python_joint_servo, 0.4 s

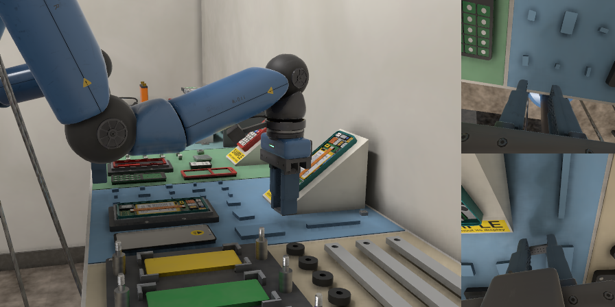R joints -18 15 92 0 -107 7, 506 -81 29, 0 0 -100, 18 -98 0, 25. L joints -26 -39 142 0 -103 -153, 187 162 39, 0 0 -100, 1 -100 0, 30. Torso joints 699. Base. Camera 224 -891 314, 22 95 -22, 97 -23 0
right.servo_j([-0.306, 0.267, 1.603, -0.001, -1.869, 0.128])
right.gripper.move(0.025)
left.servo_j([-0.460, -0.681, 2.473, 0.003, -1.789, -2.669])
left.gripper.move(0.030)
torso.move(0.699)
base.move(0.000, 0.000, 0.000)

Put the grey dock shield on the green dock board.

right.servo_j([-0.405, 0.122, 1.830, 0.002, -1.956, 0.268])
right.gripper.move(0.000)
